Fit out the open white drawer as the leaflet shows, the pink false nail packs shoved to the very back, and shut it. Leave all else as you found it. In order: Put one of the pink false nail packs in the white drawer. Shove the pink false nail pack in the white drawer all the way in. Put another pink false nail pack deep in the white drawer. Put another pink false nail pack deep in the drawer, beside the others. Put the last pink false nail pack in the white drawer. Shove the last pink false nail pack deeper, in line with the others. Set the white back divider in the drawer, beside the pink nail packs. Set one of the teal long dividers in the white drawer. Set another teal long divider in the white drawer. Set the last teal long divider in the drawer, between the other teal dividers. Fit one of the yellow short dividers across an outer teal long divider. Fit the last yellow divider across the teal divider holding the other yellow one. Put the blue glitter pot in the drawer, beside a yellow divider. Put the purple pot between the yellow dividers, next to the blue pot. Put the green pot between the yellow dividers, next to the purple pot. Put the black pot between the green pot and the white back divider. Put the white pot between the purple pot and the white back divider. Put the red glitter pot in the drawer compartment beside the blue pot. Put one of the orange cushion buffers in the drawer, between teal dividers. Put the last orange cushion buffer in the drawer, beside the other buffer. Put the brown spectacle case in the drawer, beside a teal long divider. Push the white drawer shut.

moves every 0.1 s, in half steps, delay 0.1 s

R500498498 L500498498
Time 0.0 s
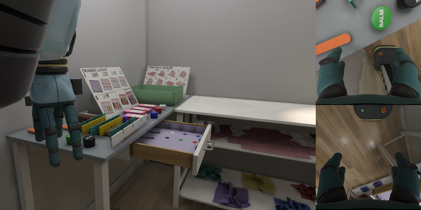C512 R448536340500600500436500577112t519434631i519566631m481566631r481434631e473487268 L398557417500600500564500423112t519566631i519434631m481434631r481566631e334522379

R500494498 L500492498
R500480498e500482500 L500480498e502482502
R498464498e500466500 L500464498e502464500
R498456498e500454500 L498456498e502452500
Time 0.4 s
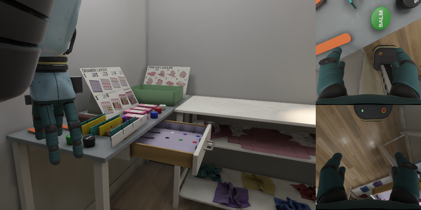C512 R448534340500600500436500577112t519434631i519566631m481566631r481434631e473487268 L398555417500600500564500423112t519566631i519434631m481434631r481566631e334521379

R497462496e500460500 L498462498e502458500
L498476498
R500490498 L500490498
hold
